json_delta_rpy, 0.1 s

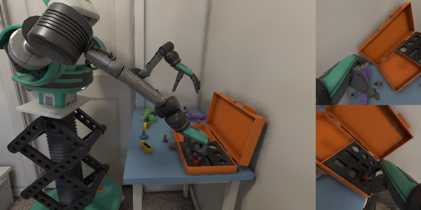R 611 -220 807, 4 -4 -100, 98 20 3, 11, tips 16 35 125, 23 62 125, 7 60 126, -10 43 56, -22 41 51. L 588 98 977, 0 0 -100, -100 0 0, 96, tips 15 12 123, 21 -106 124, 4 -106 125, -13 -107 122, -28 -104 102. Base. Camera 509 -767 1175, -6 95 -31, 100 8 3

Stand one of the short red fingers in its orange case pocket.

{"right": {"position": {"x": -0.7, "y": 0.7, "z": -0.8}, "grip": 0.00}}
